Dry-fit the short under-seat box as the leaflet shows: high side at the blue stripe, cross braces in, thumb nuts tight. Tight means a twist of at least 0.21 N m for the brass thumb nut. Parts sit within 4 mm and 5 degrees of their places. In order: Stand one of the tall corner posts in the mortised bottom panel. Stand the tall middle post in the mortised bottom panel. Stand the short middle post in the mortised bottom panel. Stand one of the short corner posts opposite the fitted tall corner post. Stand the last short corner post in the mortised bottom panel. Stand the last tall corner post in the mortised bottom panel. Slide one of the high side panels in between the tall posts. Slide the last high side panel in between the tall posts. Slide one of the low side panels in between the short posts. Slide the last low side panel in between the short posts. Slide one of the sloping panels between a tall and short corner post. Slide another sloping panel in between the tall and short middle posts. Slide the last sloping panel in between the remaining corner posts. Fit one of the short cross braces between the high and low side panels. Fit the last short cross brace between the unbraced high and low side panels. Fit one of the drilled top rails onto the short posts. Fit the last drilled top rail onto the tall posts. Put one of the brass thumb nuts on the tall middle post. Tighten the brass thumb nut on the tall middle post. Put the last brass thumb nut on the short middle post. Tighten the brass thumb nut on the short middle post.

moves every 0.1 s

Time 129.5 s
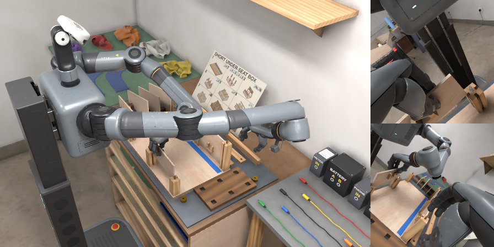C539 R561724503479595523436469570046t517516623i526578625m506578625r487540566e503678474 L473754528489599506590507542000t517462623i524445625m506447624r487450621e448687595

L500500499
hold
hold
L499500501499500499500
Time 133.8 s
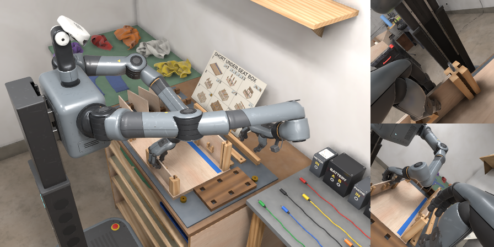C539 R561724503479595523436469570046t517516623i526578625m506578625r487540566e503678474 L472775531494600498591506541004t517465623i524444625m506445624r487449621e448697599

Lt500502500i500498500m500497500r500497500
Lt500505500i501493500m500493500r499492500
Lt500511499i501489499m500489500r499488500
Lt500508500i501491500
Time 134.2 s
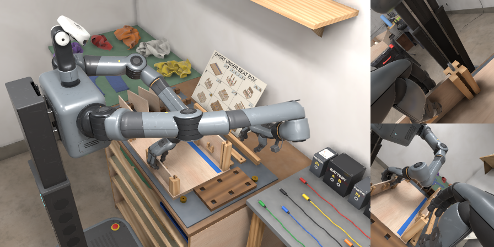C539 R561724503479595523436469570046t517516623i526578625m506578625r487540566e503678474 L472775531494600498591506541019t517472623i525436625m506437624r486439621e448698599

Lt500504500r499491500
Li500499500
Lm500499500
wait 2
L500499501
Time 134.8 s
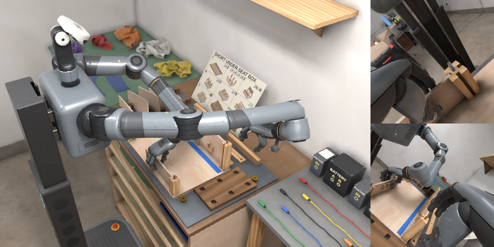C539 R561724503479595523436469570046t517516623i526578625m506578625r487540566e503678474 L472775531494600498591506541024t517474623i525433624m506433624r486433621e448698599

L500496501
L500492500
L500484500
L499478501
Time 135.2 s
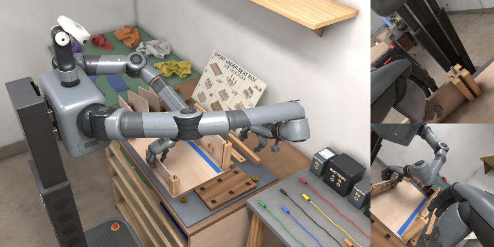C539 R561724503479595523436469570046t517516623i526578625m506578625r487540566e503678474 L472771531494600498591506541024t517474623i525433624m506433624r486433621e447695600

L498473504
L495472510
L490478523
L484487536500500499500
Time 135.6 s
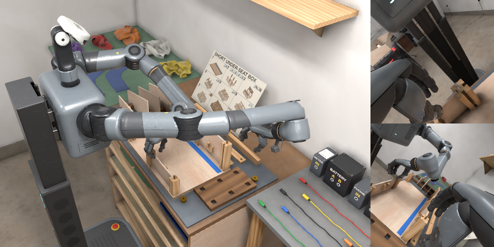C539 R561724502479595523436469570046t517516623i526578625m506578625r487540566e503678474 L470761536495600498591505541024t517474623i525433624m506433624r486433621e446688607

L481494545
L479498548
L478500550501501500500e474488540
L477501550e472489537
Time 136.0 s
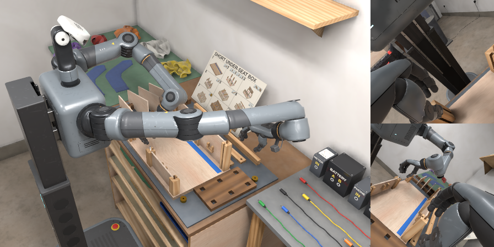C539 R561724503479595523436469570046t517516623i526578625m506578625r487540566e503678474 L461759556497600498591504541024t517474623i525433624m506433624r486433621e436683625

L478500550e469490535
L478501550e466492534
L478501551501500500500e464490530
L478501551
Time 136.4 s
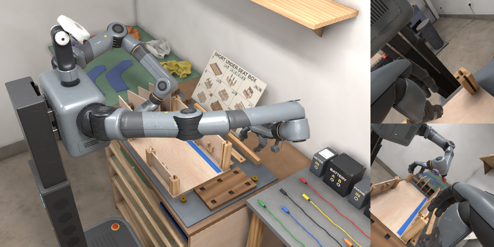C539 R561724503479595523436469570046t517516623i526578625m506578625r487540566e503678474 L452759577497600499591503541024t517474623i525433624m506433624r486433621e422679640

L478500550500500500500
L478500550500500500500
L478500550501500500500
L477500551501500500500
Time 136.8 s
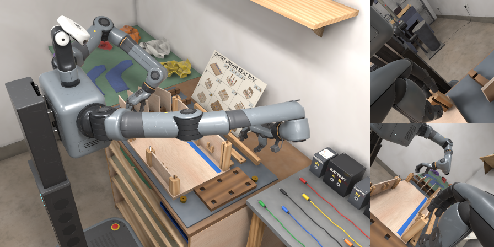C539 R561724503479595523436469570046t517516623i526578625m506578625r487540566e503678474 L443759599499600499591502541024t517474623i525433624m506433624r486433621e404676649

L478501550501500500500
L479502549e464494508
L481504545501501500500e469495505
L484506538e474498504
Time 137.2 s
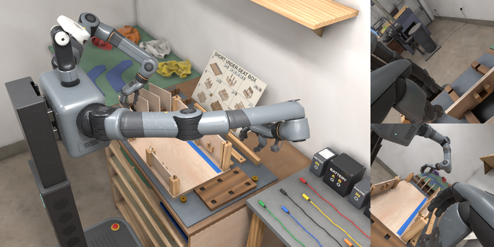C539 R561724503479595523436469570046t517516623i526578625m506578625r487540566e503678474 L434760620500600499591501541024t517474623i525433624m506433624r486433621e387674653

L489512525501500500500e488503502
L494517514
L498516506
L500511502
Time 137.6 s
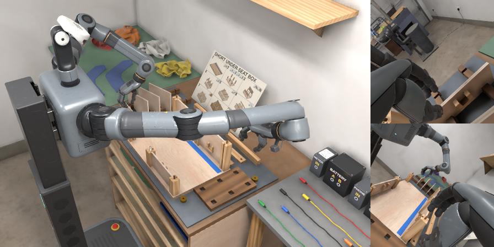C539 R561724503479595523436469570046t517516623i526578625m506578625r487540566e503678474 L431765627500600500591500541024t517474623i525433624m506433624r486433621e384676654

L500505500
hold
hold
hold
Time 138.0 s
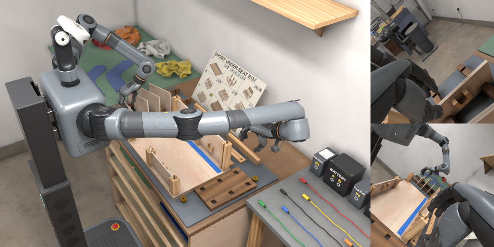C539 R561724503479595523436469570046t517516623i526578625m506578625r487540566e503678474 L431767627499600500591500540024t517474623i525433624m506433624r486433621e385676654

L500503500
L500506500
L499512500
L498516501
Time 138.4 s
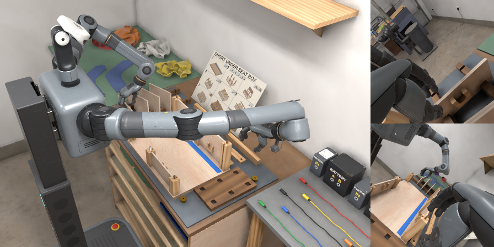C539 R561724503479595523436469570046t517516623i526578625m506578625r487540566e503678474 L430770627499600500591500541024t517474623i525433624m506433624r486433621e386678654

L498519500
L499518500
L500513500
L500508500
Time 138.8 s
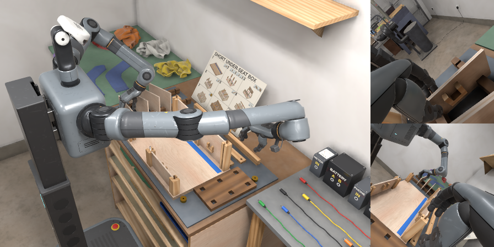C539 R561724503479595523436469570046t517516623i526578625m506578625r487540566e503678474 L430777628499600500591501541024t517474623i525433624m506433624r486433621e388681655

L500504500
hold
hold
hold
Lt500495500i500504500m500505500r500505500
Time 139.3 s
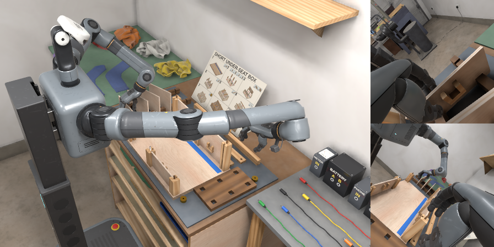C539 R561724503479595523436469570046t517516623i526578625m506578625r487540566e503678474 L430778628499600500591500541024t517474623i525433624m506433624r486433621e388682655

hold
Li500504500r500505500
Lt500496500i500505500m500505500r500505500
Lt500496500m500505500r500505500
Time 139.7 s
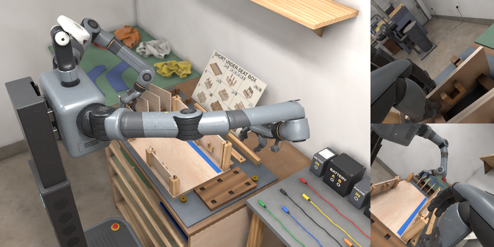C539 R561724503479595523436469570046t517516623i526578625m506578625r487540566e503678474 L430778628500600500591500541013t517468623i525439625m506439624r486439621e388682655

Li500505500r500505500
Lt500496500i500505500m500505500r500505500
Lt500496500i500505500m500505500r500505500
Lt500496500i500505500m500505500r500505500
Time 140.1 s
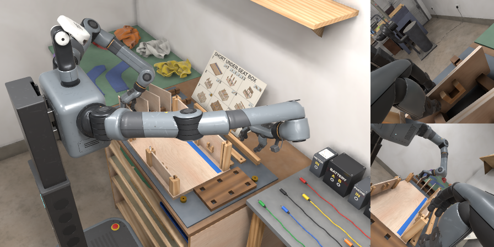C539 R561724503479595523436469570046t517516623i526578625m506578625r487540566e503678474 L430778628499600500591500541004t517465624i524443625m506445625r487445621e388682655

Lt500499500i500501500m500500499r500505500
Lt501487495i499507497m500502498
Lt503475490i499513494m500505497
Lt504468484i499518491m500508496r500505498
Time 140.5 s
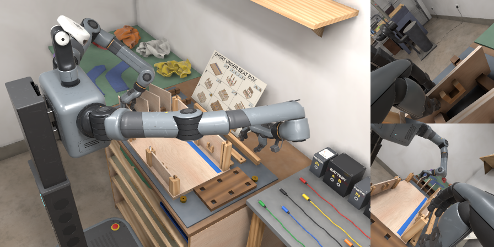C539 R561724503479595523436469570046t517516623i526578625m506578625r487540566e503678474 L430778628500600500591500541001t517462623i524444625m506446624r487448622e388682655

Lt504470485r501506497
Lt504470485i498519491m500509496
hold
L500497500
L500494500
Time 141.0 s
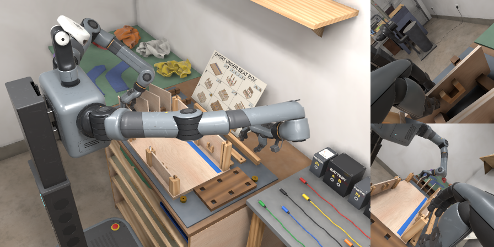C539 R561724503479595523436469570046t517516623i526578625m506578625r487540566e503678474 L430778628499600500591500540000t517461623i524444624m506446624r487449621e388681655

L500488500
L500481499
L500474499
L500469498500499500500
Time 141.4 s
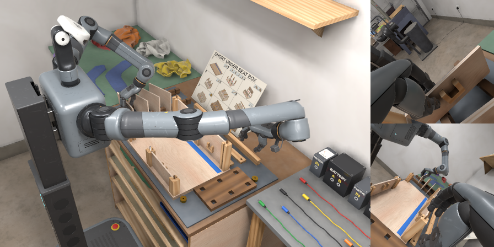C539 R561724503479595523436469570046t517516623i526578625m506578625r487540566e503678474 L430770627500600500591500540000t517461623i524444624m506446624r487449621e385678655

L502468492499499500500e492486498
L506469483e500486497
L510472472499500500500
L513477462499500499500
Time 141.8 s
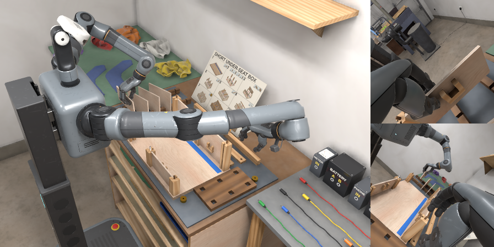C539 R561724503479595523436469570046t517516623i526578625m506578625r487540566e503678474 L432757620500600499591500541000t517461623i524444624m506446624r487449621e384673654

L516483456498500499500
L517486453498500499500
L517488451498499499500e531496492
L517488450498499499500
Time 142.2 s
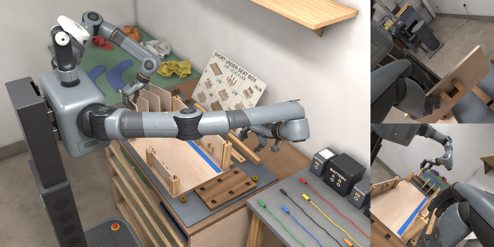C539 R561724503479595523436469571046t517516623i526578625m506578625r487540566e503678474 L440750600502600497591500542000t517461623i524444624m506446624r487449621e396671651

L517488450498499499500
L517488450497500498500
L517489451
L517489451498499498500
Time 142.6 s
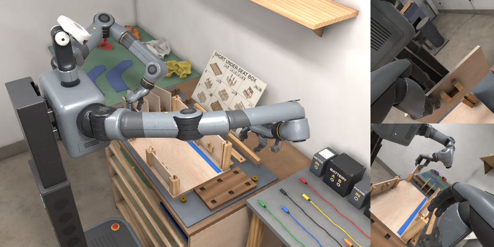C539 R561724503479595523436469571046t517516623i526578625m506578625r487540566e503678474 L447745579503600494591499542000t517461623i524444624m506446624r487449621e411671645

L516491453498499498500e532498479
L515494457497499499500e529498478
L512502467
L507511480499500499500
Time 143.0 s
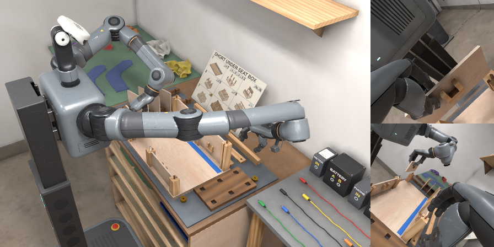C539 R561724503479595523436469570046t517516623i526578625m506578625r487540566e503678474 L453743560504600492590499543000t517461623i524444624m506446624r487449621e424671635

L504515491
L501512498499500499500
L500507500
hold
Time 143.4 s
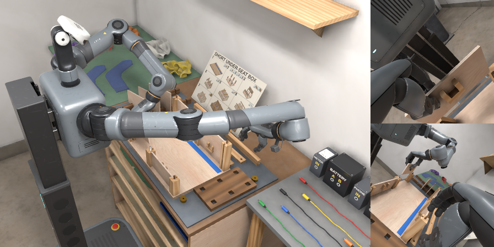C539 R561724503479595523436469570046t517516623i526578625m506578625r487540566e503678474 L454748558505599491590499543000t517461623i524444625m506446624r487449621e426673634

L500501500
hold
hold
L501501501499501502500
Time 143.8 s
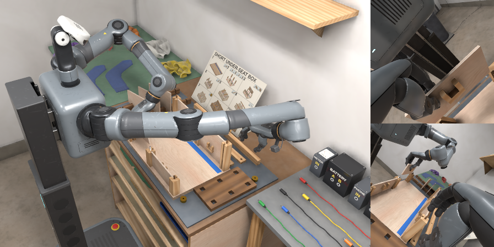C539 R561724503479595523436469570046t517516623i526578625m506578625r487540566e503678474 L454748558506599491590499543000t517461623i524444625m506446624r487449621e426674634

L502502501499501503500
L502503500499502504500
L503504500499502503500t504471486i498520491m500508497r500506497
L502505500500501502500
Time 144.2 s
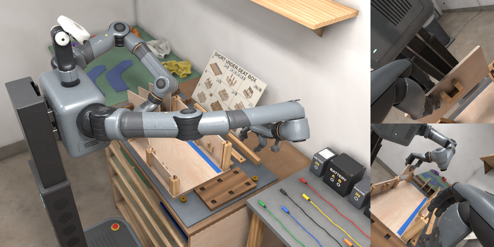C539 R561724503479595523436469570046t517516623i526578625m506578625r487540566e503678474 L455750558500599489591504540000t517461623i524444625m506446624r487449621e428676633

L501505500
L499506500
L499506501
L499504501
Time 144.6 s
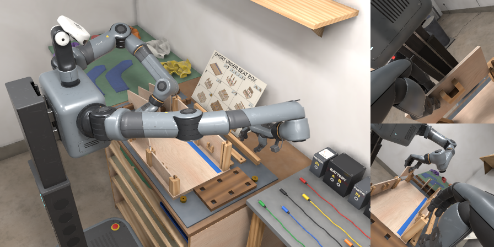C539 R561724503479595523436469570046t517516623i526578625m506578625r487540566e503678474 L455752558500599490591504540000t517462623i524444625m506447624r487449621e429677632

L499502502
hold
L499500501500501500500
hold
